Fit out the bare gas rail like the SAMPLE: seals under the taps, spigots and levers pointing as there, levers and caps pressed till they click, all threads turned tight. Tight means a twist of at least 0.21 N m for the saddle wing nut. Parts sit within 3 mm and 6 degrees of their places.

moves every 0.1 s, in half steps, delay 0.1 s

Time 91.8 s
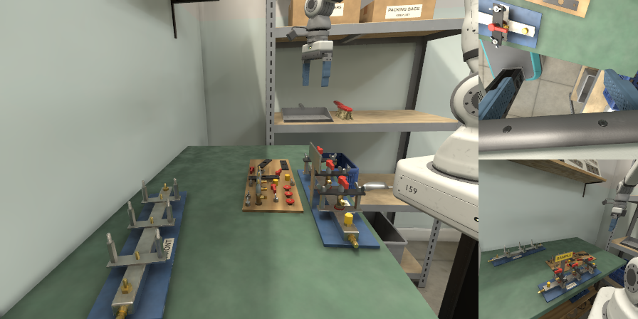C518 R563508469500600500474500597110e615416399

hold
R500494500
R500480500e500482500
R500464500e500464500
R500452500e500454500
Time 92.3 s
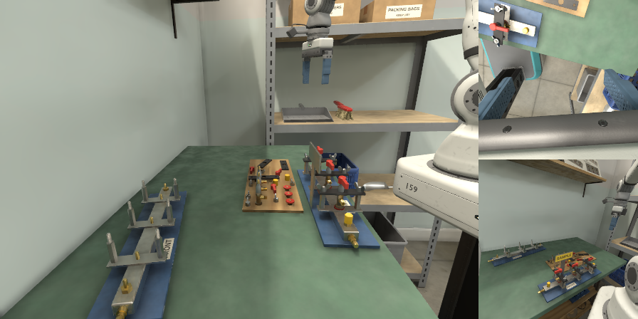C518 R563505469500600500474500597110e615414398

R500452500e502456499
R500456500e500458500
R500468500e497460504
Re497476504
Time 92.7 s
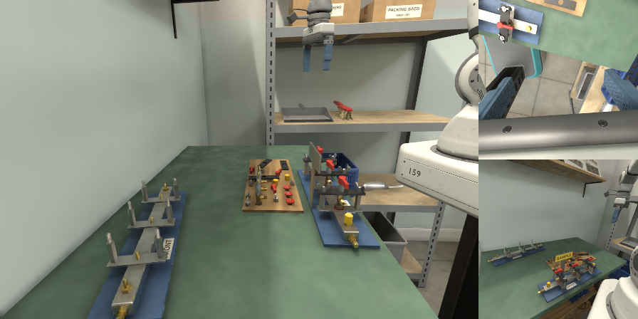C518 R563495469500600500474500597110e615405398

hold
hold
hold
hold
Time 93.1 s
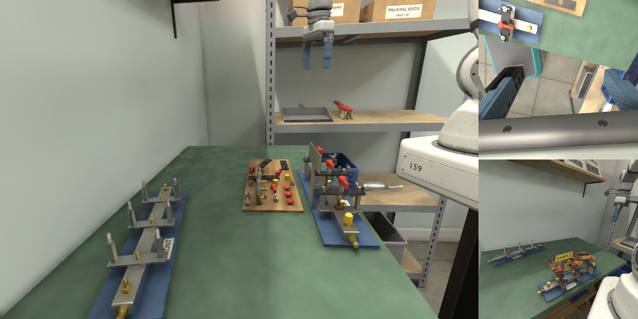C518 R563495469500600500474500597110e615402399

R500498500 B501500500
B507500500
B518500500
B525500500
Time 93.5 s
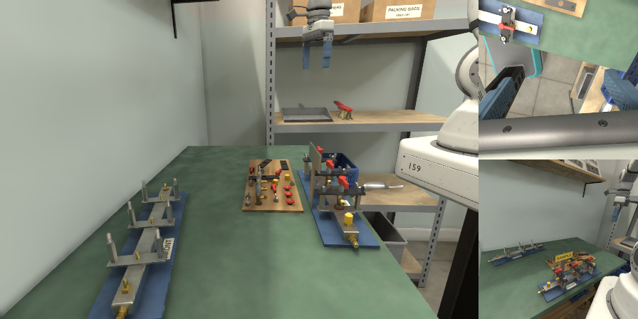C518 R562494469499600500474500597110e614402398

B524500500
B516500500
hold
hold
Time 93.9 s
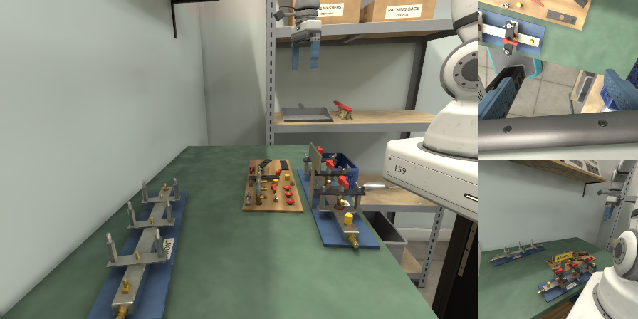C518 R553495466500600500474500597110e605402396

hold
hold
hold
hold
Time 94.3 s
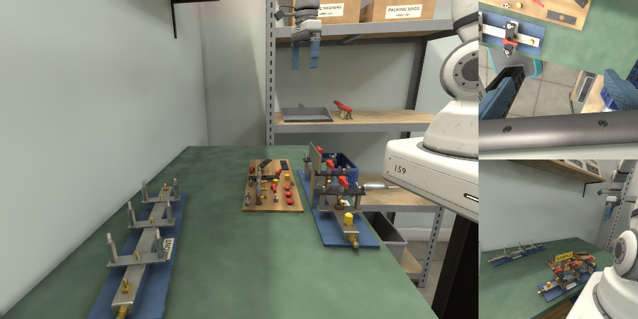C518 R553495466500600500474500597110e605402396

R495504487500502500500
R486508471500506500500
R478512453500508500500
R470516439500510500500
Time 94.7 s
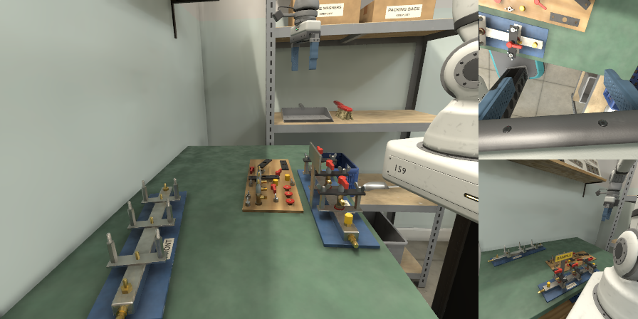C518 R551496462500600500477500597110e605402395

R464522424499514498500
R459524415499516498500
R457524412500516500500
R459524411500516500500
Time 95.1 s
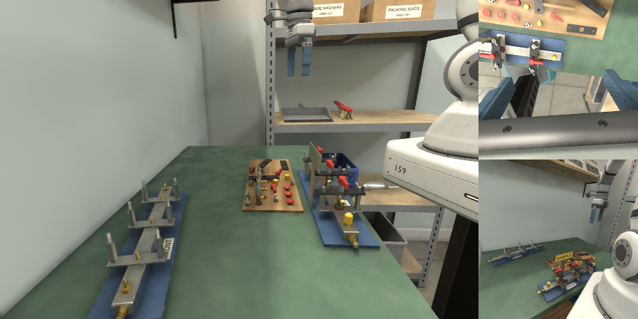C518 R543501446501600500487500599110e605401390

R464522419500516500500
R468520431500514500500
R473516448500510500500
R480512461497506499500
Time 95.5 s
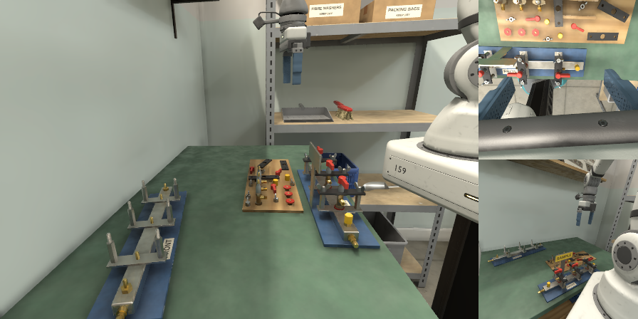C518 R535505429501600501498499600110e604401386

R486508471497504499500
R491504480498504501500
R496502489
R498500497
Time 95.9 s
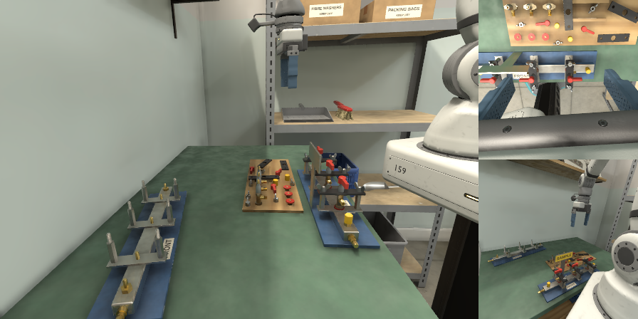C518 R533507424502600500501500600110e603401386

R498500501500500500500
hold
hold
hold
R500504496500510500460
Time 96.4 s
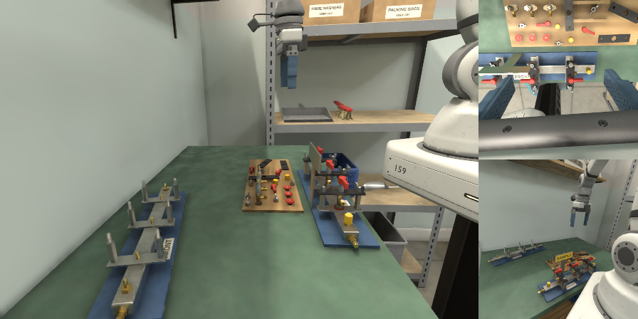C518 R532507424502600500501500600110e602401386

R499508489501522497460
R497516483501536497460
R495524480503548496460
R495530478503558496460
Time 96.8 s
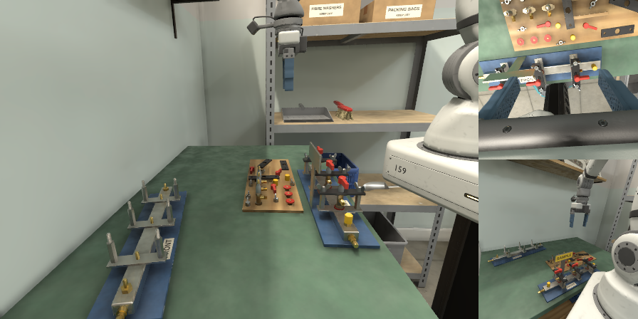C518 R532509422503600500517500599092e601401386

R495534475502564495460
R494536473503568496460
R494536473504570495467
R494536473506570494500
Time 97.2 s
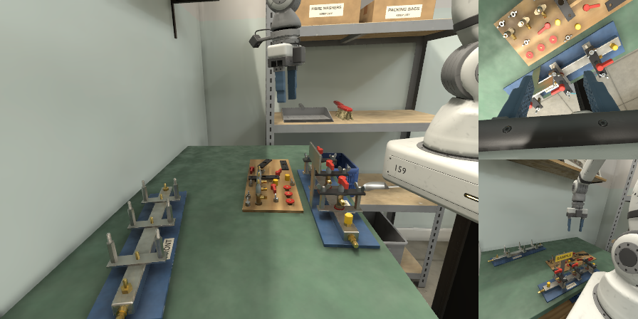C518 R531516416506600500559496581056e596402386

R494536473506570494500
R495536475507570496500
R495534475507568496500
R495536475507568496500
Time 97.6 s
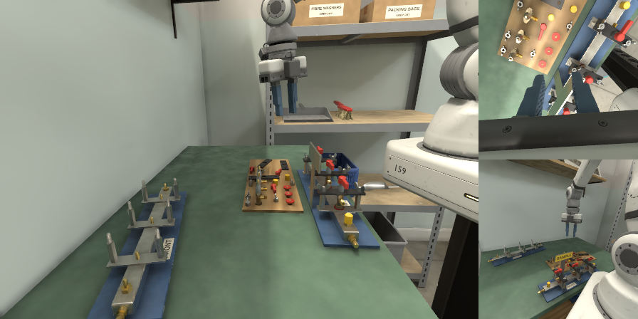C518 R530524411510599500591490541032e590404387

R494536476507570496500
R494536476509570495500
R495536475509568495500
R493536474510568497500
